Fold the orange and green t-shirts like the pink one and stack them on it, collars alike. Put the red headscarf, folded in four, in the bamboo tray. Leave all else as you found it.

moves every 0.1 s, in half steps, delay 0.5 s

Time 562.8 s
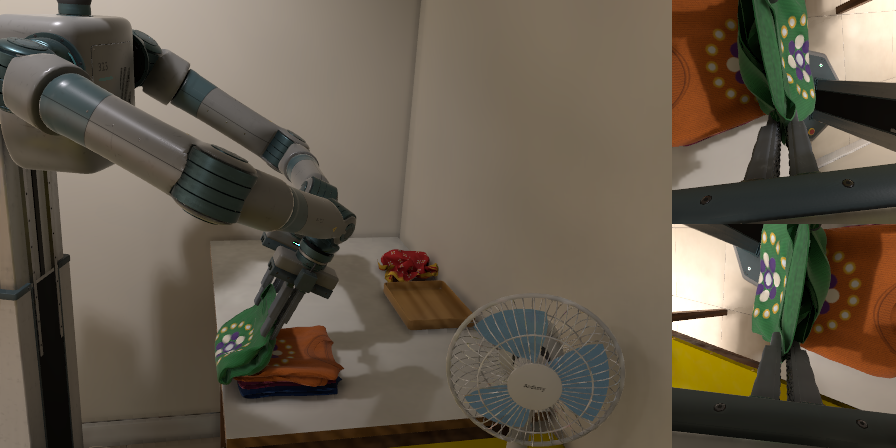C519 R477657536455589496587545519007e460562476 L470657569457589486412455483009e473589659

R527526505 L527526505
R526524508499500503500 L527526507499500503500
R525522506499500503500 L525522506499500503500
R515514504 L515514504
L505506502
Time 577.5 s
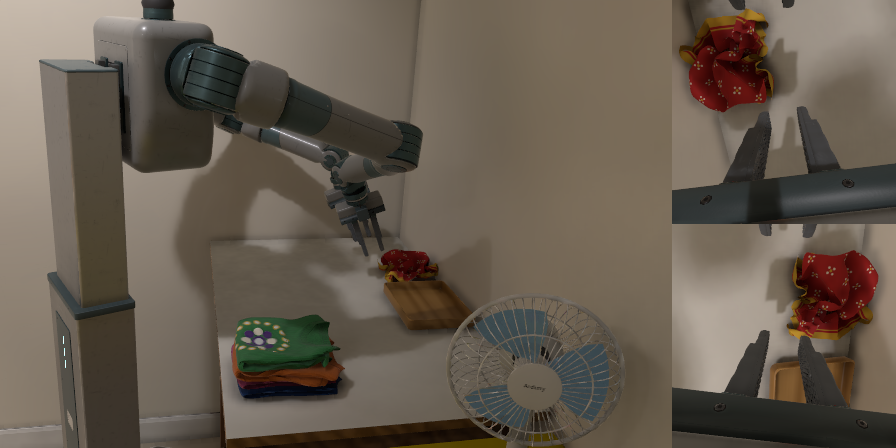C519 R539665686533592520594466504036e538570596 L532667718537593502409536480031e427579733

R509510496511538510500 L508520499499500503500
R507510497511538510500 L506518499499500503500
R507512497511540510500 L508516499500500504500
R508510499511540510500 L508516499498500505496
R508512499512540512500 L509514500
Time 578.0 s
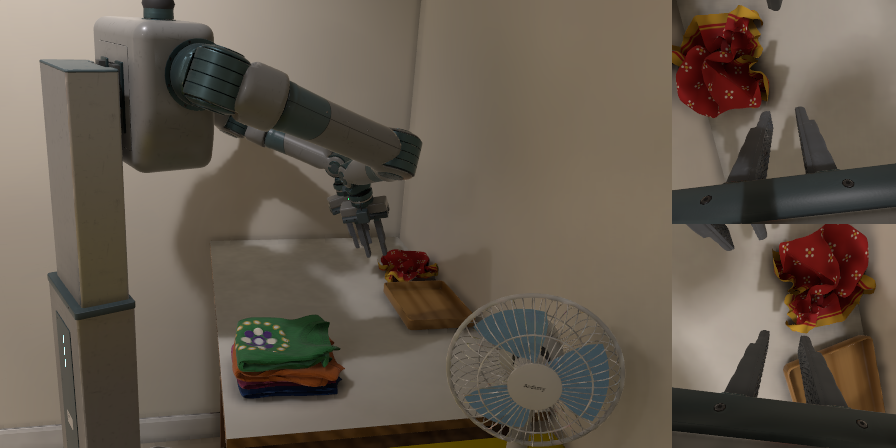C519 R541667685531593518593475472036e537573595 L533672718534594501408533479026e430581730

R508512499514540511500 L511514499497500503500
R508512499514540511500e492518497 L511512499499502503500
R507514497511540510500 L511510499500500504500
R508512499511538510500 L511508499
R508514499511538510500 L513508500499500503497
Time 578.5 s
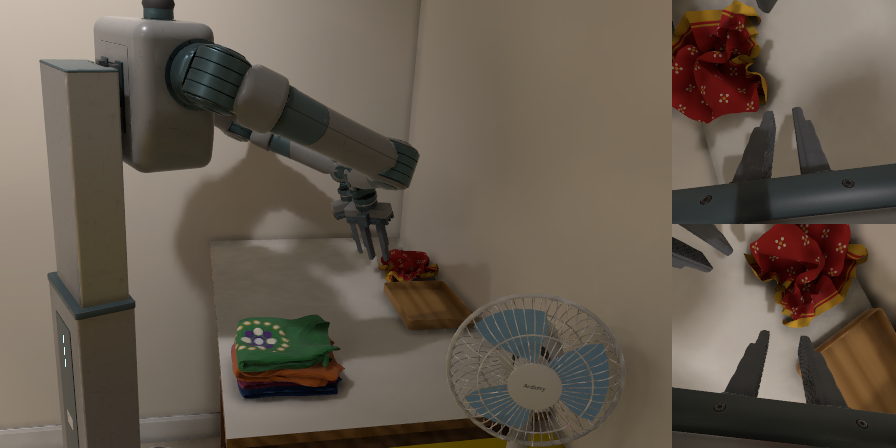C519 R543670685528595517582486444036e535579593 L535677718531595499407530479022e435583726

R508514499511540510500 L516506501499500503497
R508514499511540510500 L518506501
R506516499512540512500 L519504502502500504500
R506516499511536510500 L518504501
R507514501508526507500 L516504501501500502500
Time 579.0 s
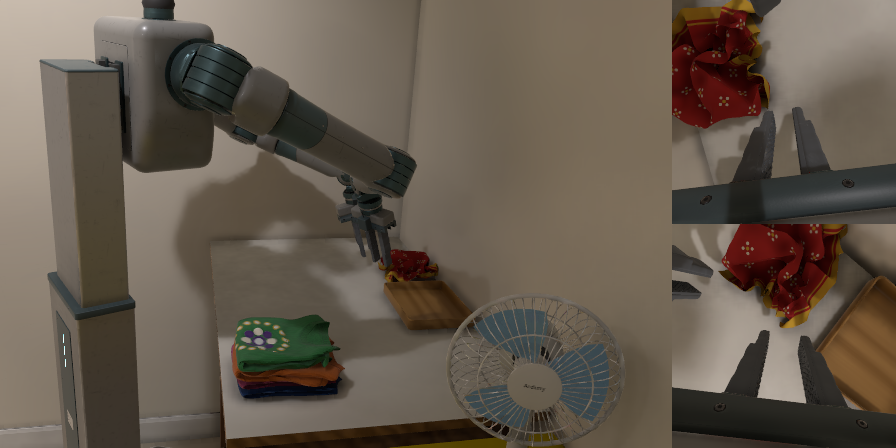C519 R545673685525595518562498421036e534583592 L538680718528596499406527479022e439583721

R507516501 L511506499501500502500
R507516501 L506508499
R505518502 L504508498
R506520499 L500510500500500500500
R507522501 L500510500
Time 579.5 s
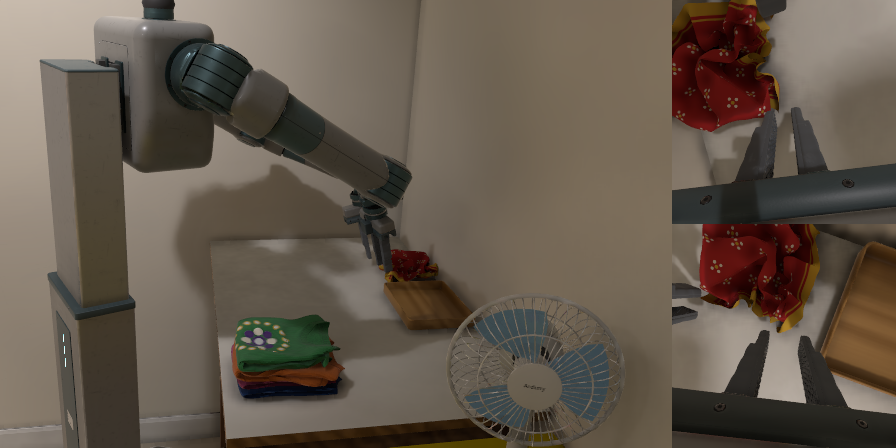C519 R547677685522596518537509407036e531588591 L542682719526597498405525479019e445584716

R507522501e490504516 L499510498
R505522502 L499510498
R505522502 L497510499
R503522503502500499500 L497510499
R502516499 L497508499
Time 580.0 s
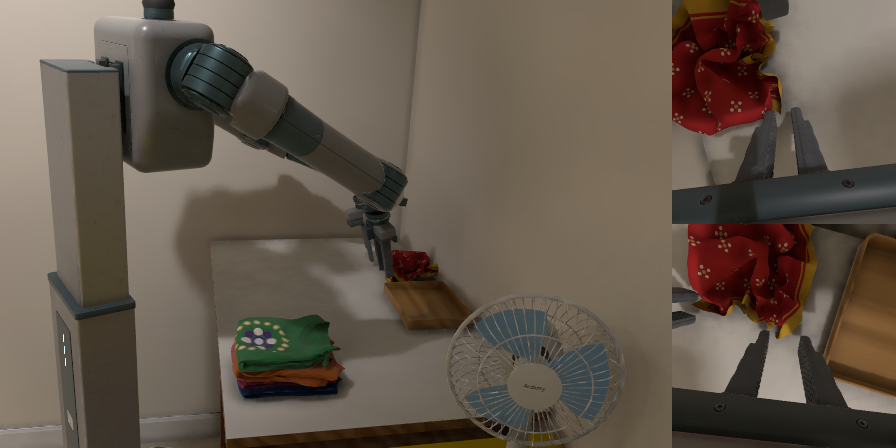C519 R549682686522596518535510407036e529590592 L544684719525597498405524479019e448585712

hold
hold
L497496497
hold
R499496498500500500494 L497496497500500500497
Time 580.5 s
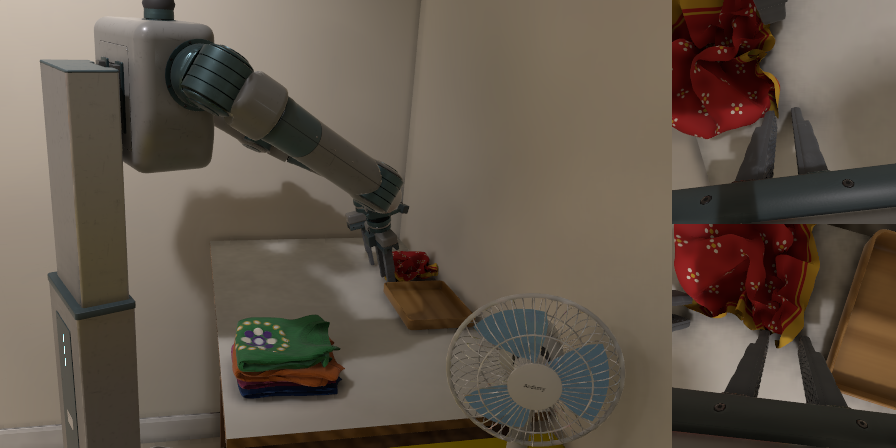C519 R550687687522596519535510407036e527591595 L544687720525597498405524479019e450586709

R500498500
R500498500500500500489 L499496498500500500496
hold
L500498500
L499498498
hold
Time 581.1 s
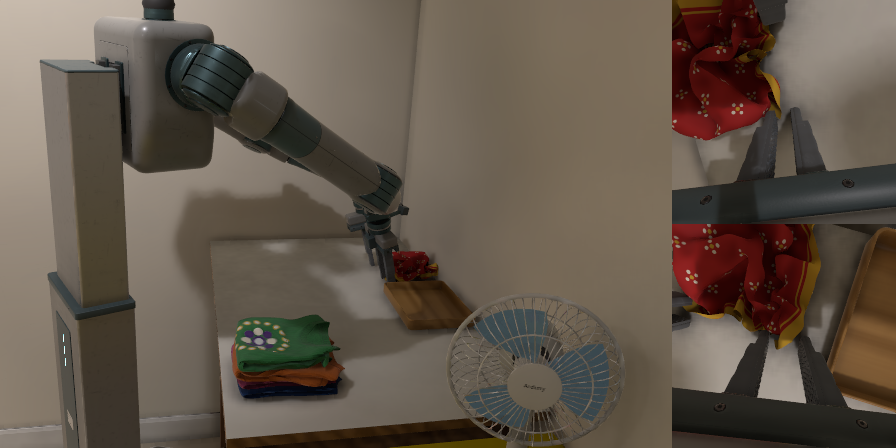C519 R551687687522596519535510407030e527591594 L544687719525597498405524479016e450586709

hold
R499496498500500500491 L497496499500500500497
hold
hold
R499498498500500500503
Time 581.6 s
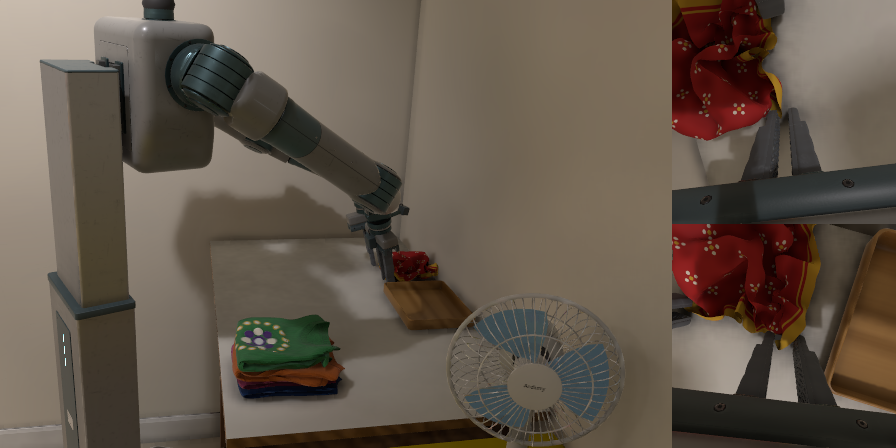C519 R551687687522596519535510407024e527591595 L545687719525597498405524479012e451586708

R497498499500500500496
R497498499
L498496496502500499503
L499496498502500499503
L497496499500500500496
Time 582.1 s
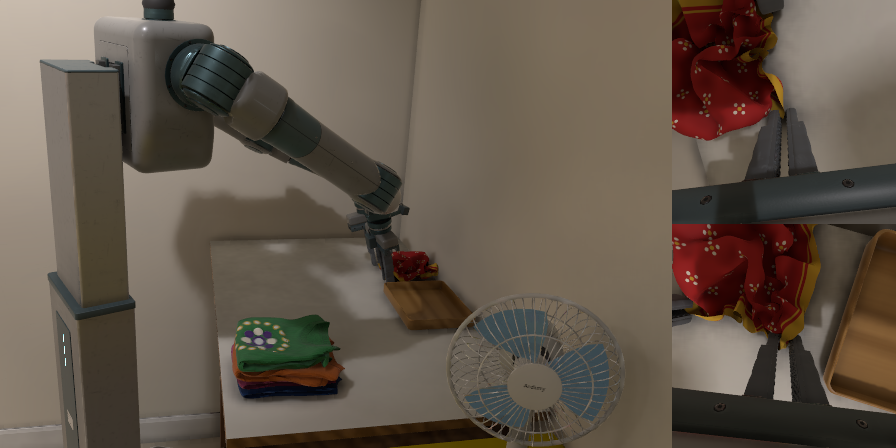C519 R551687687522596519535510407015e527591595 L545688720525597498405524479008e451586708

hold
L497496497
hold
hold
hold
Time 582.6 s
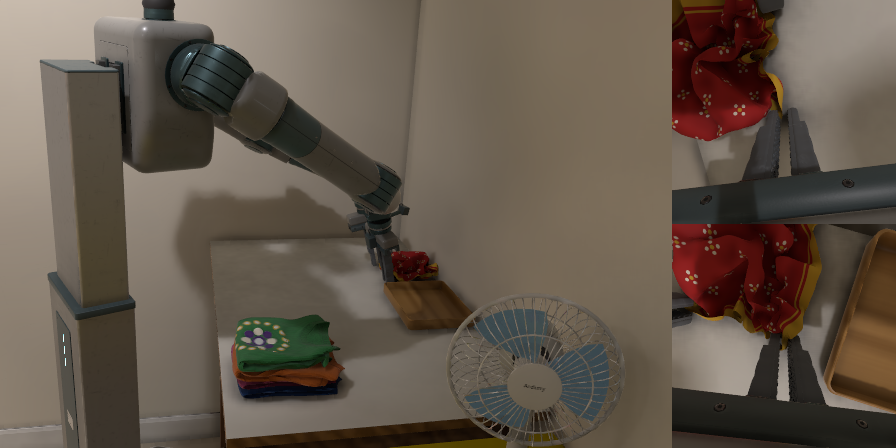C519 R551687687522596519535510407011e527591595 L545688720525597498405524479004e451586707

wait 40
R499498498500500500496 L497496497500500500495
hold
hold
R497498499500500500505
R497498499499500498495
hold
